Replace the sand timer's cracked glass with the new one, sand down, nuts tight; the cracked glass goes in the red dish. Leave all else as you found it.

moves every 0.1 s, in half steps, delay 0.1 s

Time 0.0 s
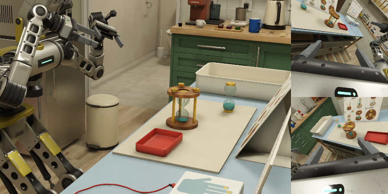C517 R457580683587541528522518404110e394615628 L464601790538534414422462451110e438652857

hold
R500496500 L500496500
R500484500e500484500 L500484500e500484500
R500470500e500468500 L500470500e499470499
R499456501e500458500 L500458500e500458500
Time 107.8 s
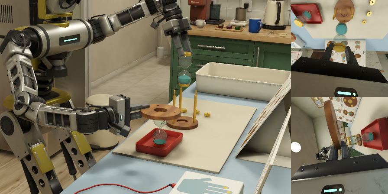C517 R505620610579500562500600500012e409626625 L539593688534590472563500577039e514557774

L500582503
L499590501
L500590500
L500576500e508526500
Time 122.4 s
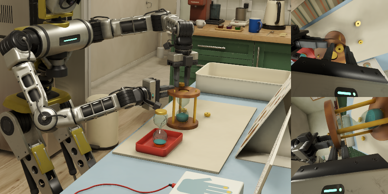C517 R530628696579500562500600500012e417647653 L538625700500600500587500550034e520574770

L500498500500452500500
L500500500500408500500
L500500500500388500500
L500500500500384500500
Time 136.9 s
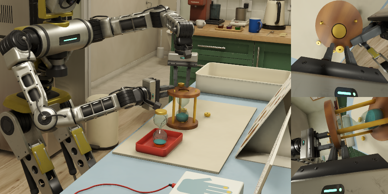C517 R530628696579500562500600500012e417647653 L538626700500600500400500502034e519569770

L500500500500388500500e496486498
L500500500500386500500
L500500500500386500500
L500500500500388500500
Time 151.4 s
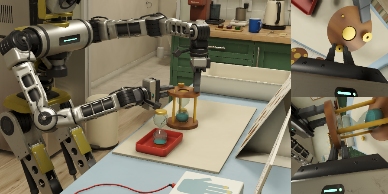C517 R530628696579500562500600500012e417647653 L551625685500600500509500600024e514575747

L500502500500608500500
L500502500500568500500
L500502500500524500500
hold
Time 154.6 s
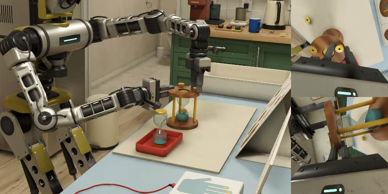C517 R530628696579500562500600500012e417647653 L551625685500600500547500412034e513571746

L500500500500382500500
L499500499500382500500
L499500501500384500500
L499500501500410500466
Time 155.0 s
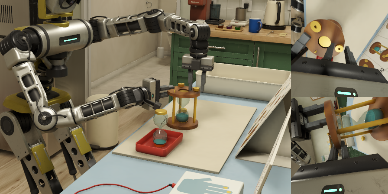C517 R530628696579500562500600500012e417647653 L551625684500600500598500481034e512570746

L500500500500456500500
hold
hold
L500500500500528500500
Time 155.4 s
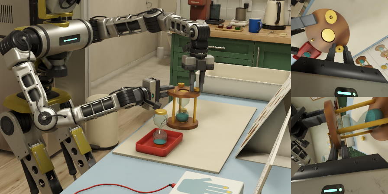C517 R530628696579500562500600500012e417647653 L551625685500600500598500522024e512570746

L500500500500574500500
L500500500500606500500
L500500500500616500500
L500500500500618500500
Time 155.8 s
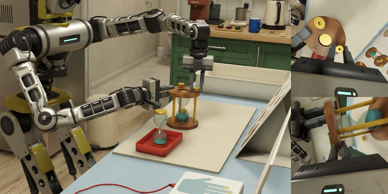C517 R530628696579500562500600500012e417647653 L551625685500600500597500475024e513571746

L500500500500618500500
L499500499500618500500
L500500500500618500500
L500500500500618500500
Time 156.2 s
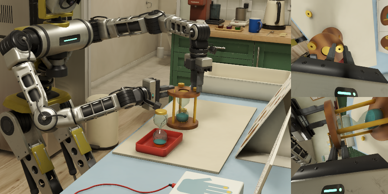C517 R530628696579500562500600500012e417647653 L551625685500600500542500409024e513572746

L499500501500618500500
L499500501500618500500
L499500501501618501500
L499500501501618501500
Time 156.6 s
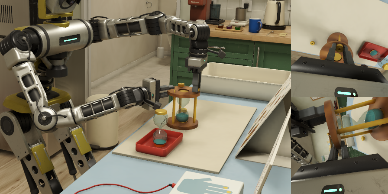C517 R530628696579500562500600500012e417647653 L551625684501600500455500411024e514573747

L499500501500618500500
L499500501500618500500e501498499
L499500501500618500500
L499500501500618500500
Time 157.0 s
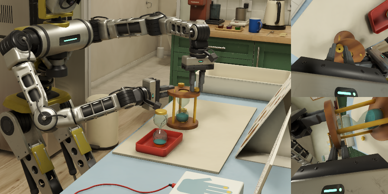C517 R530628696579500562500600500012e417647653 L551625684501600500402500479024e514574747

L500500500501618501500
L500500500501618501500
L500500500500618500500
L501500501500618500500
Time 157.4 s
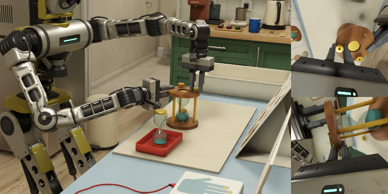C517 R530628696579500562500600500012e418647653 L551625684500600500422500563024e514575746

L500500500500618500500
L500500500500618500500
L500500500500618500500
L500500500500618500500
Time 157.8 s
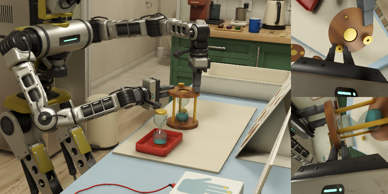C517 R530628696579500562500600500012e418647653 L551625685500600500500500600024e514576747

L500500500500618500500
L500500500500590500500
L500500500500544500500
hold
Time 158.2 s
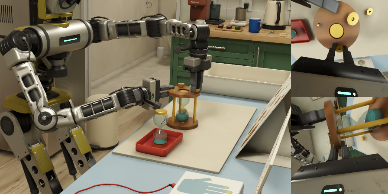C517 R530628696579500562500600500012e418647653 L551625685501600500572500569024e514577747

hold
L500500500500500500510
hold
hold
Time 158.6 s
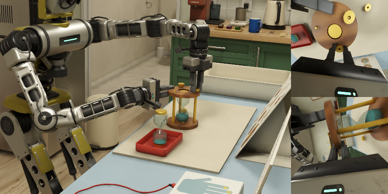C517 R530628696579500562500600500012e417647653 L551625685501600500576500565032e514577747

hold
L500500500500492500500
L500500500500450500500
L500500500500406500500
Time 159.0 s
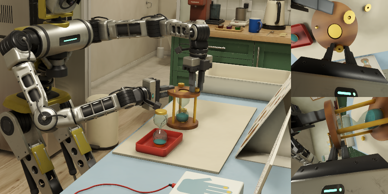C517 R530628696579500562500600500012e417647653 L551625685501600500574500567034e514577747

L500500500500386500500e499492499
L499500499500382500500
L499500499500382500500
L500500500500382500500
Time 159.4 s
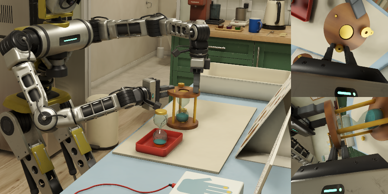C517 R530628696579500562500600500012e417647653 L551626685501600500505500600034e514576747

L500498500500382500500
L500498500500384500500
L500500500500384500500
L500500500500382500500
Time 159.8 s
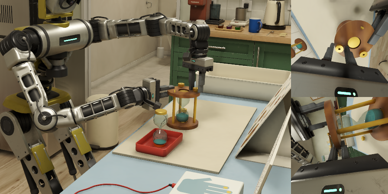C517 R530628696579500562500600500012e417647653 L550625685500600500426500567034e514575746

L500500500500382500500
L500500500500382500500
L500500500500382500500e497488503
L500500500501382499500
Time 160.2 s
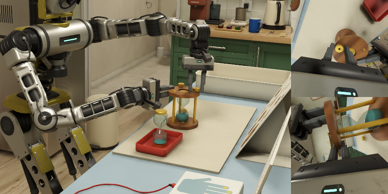C517 R530628696579500562500600500012e417647653 L551625685500600500401500484034e514575746

L500500500501382499500
L500500500500382500500
L500500500500382500500
L500500500500384500500
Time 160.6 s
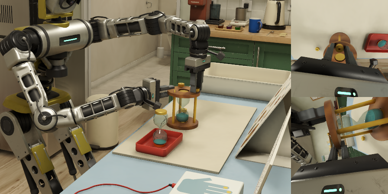C517 R530628696579500562500600500012e418647653 L551625685500600500450500413034e513573746

L500500500500384500500
L500500500500382500500
L500500500501382499500
L500500500501382499500
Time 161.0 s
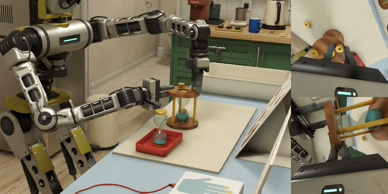C517 R530628696579500562500600500012e417647653 L551625685500600500536500407034e513572746

L500500500500382500500
L499498499500382500500
L500498500500382500500
L500500500500390500466
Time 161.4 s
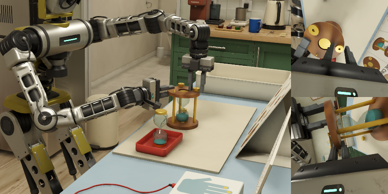C517 R530628696579500562500600500012e417647653 L551625685500600500595500469034e513571746

L500502500500432500500
L500500500500476500500
L500500500
L500500500500510500500
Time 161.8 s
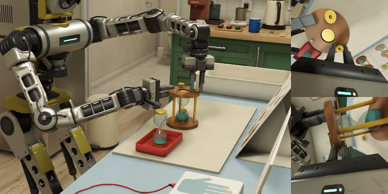C517 R530628696579500562500600500012e417647653 L551625685500600500598500522023e512570746

L500500500500550500500
L500500500500594500500
L500500500500614500500
L500500500500618500500
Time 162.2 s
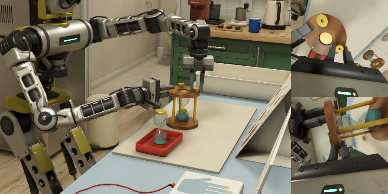C517 R530628696579500562500600500012e417647653 L551625685500600500599500485023e513571746

L500500500500618500500
L500500500500618500500e500498500
L500500500500618500500
L500500500500618500500
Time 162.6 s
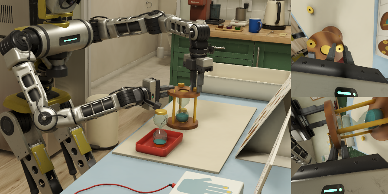C517 R530628696579500562500600500012e417647653 L551625685500600500550500414023e513572746

L500500500500618500500
L500500500500618500500
L500500500500618500500
L500500500500618500500
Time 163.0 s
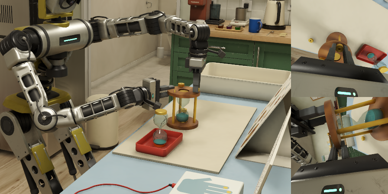C517 R530628696579500562500600500012e417647653 L551625685500600500465500406023e513573747

L500500500500618500500
L500500500500618500500
L500500500500618500500
L500500500500618500500
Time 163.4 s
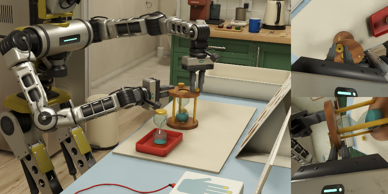C517 R530628696579500562500600500012e417647653 L551625685500600500405500469023e514574747

L500500500500618500500
L500500500500618500500
L500500500500618500500
L500500500500618500500
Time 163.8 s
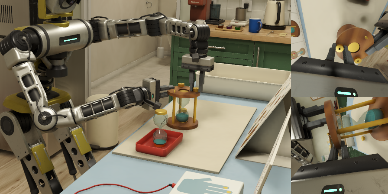C517 R530628696579500562500600500012e417647653 L551625685500600500416500554023e514575747

L500500500500618500500
L500500500500618500500
L500500500500618500500
L500500500500618500500
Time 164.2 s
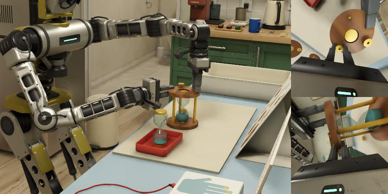C517 R530628696579500562500600500012e417647653 L551626685500600500490500599023e514576747

L500500500500618500500
L500500500500610500500
L500500500500568500500
L500500500500524500500
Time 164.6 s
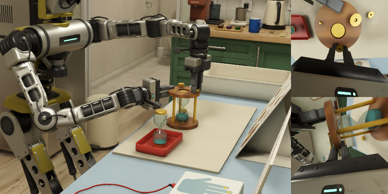C517 R530628696579500562500600500012e417647653 L551626685500600500569500572023e514577747

hold
hold
L500500500500500500511
hold
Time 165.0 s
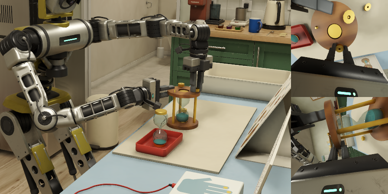C517 R530628696579500562500600500012e417647653 L551626685500600500577500564023e514577747

L500500500500492500500
L500500500500452500500e499494501
L500500500500410500500
L499500499500392500500
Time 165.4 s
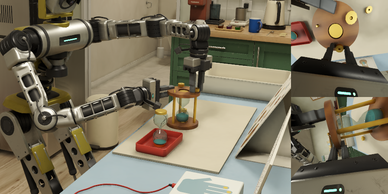C517 R530628696579500562500600500012e417647653 L551626685500600500566500575034e514576747

L499500499500388500500
L500500500500388500500
L500500500500388500500
L500500500500388500500
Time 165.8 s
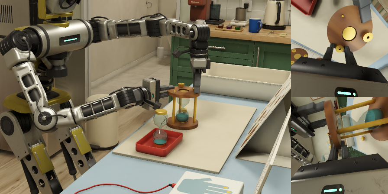C517 R530628696579500562500600500012e417647653 L551626684500600500489500599034e514576747

L500500500500388500500
L500500500500388500500
L500500500500388500500e497488500
L500500500500388500500
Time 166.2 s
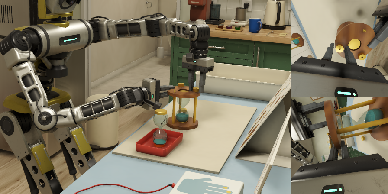C517 R530628696579500562500600500012e417647653 L551626684500600500418500557034e514576747

L500498500500388500500
L499500501500388500500
L500500500500388500500
L500500500500388500500
